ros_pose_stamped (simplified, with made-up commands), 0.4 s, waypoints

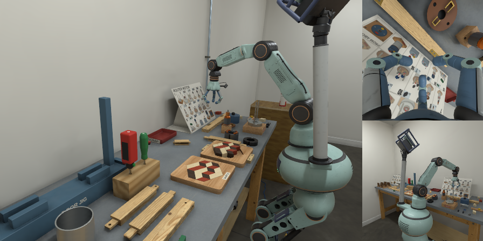R 511 -195 157, 0 0 -100, -19 98 0, 45, tips 0 -31 132, 27 15 133, -26 15 132. Base. Camera 44 1280 487, 41 -87 -29, -90 -43 2
pose: {position: {x: 0.5105, y: -0.1948, z: 0.1569}, orientation: {x: 0.096, y: -0.995, z: 0.000, w: 0.000}}
gripper: {position: 0.0449}
thumb: {thumb_x: 0.0000, thumb_y: -0.0307, thumb_z: 0.1325}
index: {index_x: 0.0265, index_y: 0.0148, index_z: 0.1326}
middle: {middle_x: -0.0264, middle_y: 0.0149, middle_z: 0.1323}
base: {forward: 0.0000, left: 0.0000, turn_left: 0.000}

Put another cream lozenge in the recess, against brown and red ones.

pose: {position: {x: 0.5096, y: -0.1945, z: 0.1570}, orientation: {x: 0.096, y: -0.995, z: 0.000, w: 0.000}}
gripper: {position: 0.0452}
thumb: {thumb_x: 0.0000, thumb_y: -0.0306, thumb_z: 0.1325}
index: {index_x: 0.0266, index_y: 0.0146, index_z: 0.1325}
middle: {middle_x: -0.0264, middle_y: 0.0150, middle_z: 0.1322}
base: {forward: 0.0036, left: -0.0613, turn_left: 0.007}
